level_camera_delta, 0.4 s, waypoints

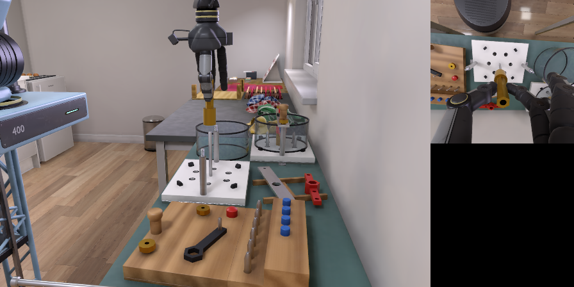R -18 133 926, 1 100 5, 13 -5 99, 13, tips 0 -21 175, 30 99 175, 0 16 178, -30 99 175. Camera 406, 0 29 96, 100 1 0

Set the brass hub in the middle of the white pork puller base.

R499508501500501500487t500522491i500500500m500468483r500500500
